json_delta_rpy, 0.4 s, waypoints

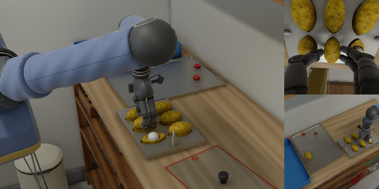R 522 -290 59, 0 0 -100, -14 -99 0, 47, tips 0 -35 176, 15 34 178, -15 34 178. Base. Camera -161 -1623 958, 40 79 -47, 87 -48 -6

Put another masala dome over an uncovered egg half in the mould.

{"arm": {"position": {"x": 0.3, "y": -0.3, "z": -4.4}, "rotation": {"roll": 0.1, "pitch": -0.2, "yaw": 0.0}, "grip": 0.22, "thumb": {"thumb_x": 0.0, "thumb_y": 0.8, "thumb_z": 0.1}, "index": {"index_x": 0.0, "index_y": -0.9, "index_z": 0.0}, "middle": {"middle_x": 0.0, "middle_y": -0.9, "middle_z": 0.0}}, "base": {"forward": 0.0, "left": 0.1, "turn_left": 0.0}}
